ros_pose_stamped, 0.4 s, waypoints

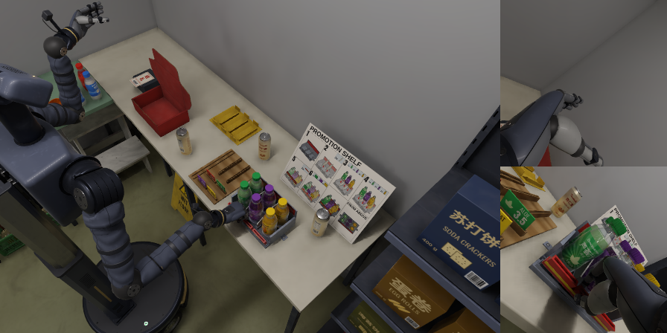R 435 -418 39, 30 -29 -91, 94 -8 34, 1, tips 16 34 124, 16 55 125, 7 45 62, -10 43 56, -22 42 51. L 546 331 606, 92 -40 5, -40 -92 -1, 96, tips 15 12 123, 21 -106 124, 4 -106 125, -13 -107 122, -28 -104 102. Base. Camera -70 -867 1272, 47 38 -80, 62 -78 -1
right_pose: {position: {x: 0.4345, y: -0.4177, z: 0.0392}, orientation: {x: 0.735, y: 0.644, z: 0.020, w: 0.213}}
right_gripper: {position: 0.0014}
right_thumb: {thumb_x: 0.0157, thumb_y: 0.0340, thumb_z: 0.1242}
right_index: {index_x: 0.0161, index_y: 0.0555, index_z: 0.1252}
right_middle: {middle_x: 0.0068, middle_y: 0.0454, middle_z: 0.0623}
right_ring: {ring_x: -0.0100, ring_y: 0.0432, ring_z: 0.0557}
right_little: {little_x: -0.0222, little_y: 0.0420, little_z: 0.0506}
left_pose: {position: {x: 0.5463, y: 0.3311, z: 0.6065}, orientation: {x: 0.674, y: -0.143, z: 0.710, w: 0.145}}
left_gripper: {position: 0.0960}
left_thumb: {thumb_x: 0.0150, thumb_y: 0.0120, thumb_z: 0.1231}
left_index: {index_x: 0.0211, index_y: -0.1056, index_z: 0.1242}
left_middle: {middle_x: 0.0040, middle_y: -0.1062, middle_z: 0.1253}
left_ring: {ring_x: -0.0126, ring_y: -0.1069, ring_z: 0.1215}
left_little: {little_x: -0.0282, little_y: -0.1044, little_z: 0.1022}
base: {forward: 0.0000, left: 0.0000, turn_left: 0.000}

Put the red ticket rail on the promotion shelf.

right_pose: {position: {x: 0.4350, y: -0.4182, z: 0.0350}, orientation: {x: 0.735, y: 0.644, z: 0.021, w: 0.213}}
right_gripper: {position: 0.0004}
right_thumb: {thumb_x: 0.0172, thumb_y: 0.0517, thumb_z: 0.1183}
right_index: {index_x: 0.0190, index_y: 0.0389, index_z: 0.1185}
right_middle: {middle_x: 0.0068, middle_y: 0.0450, middle_z: 0.0626}
right_ring: {ring_x: -0.0103, ring_y: 0.0425, ring_z: 0.0560}
right_little: {little_x: -0.0216, little_y: 0.0416, little_z: 0.0506}
base: {forward: 0.0001, left: 0.0000, turn_left: 0.000}
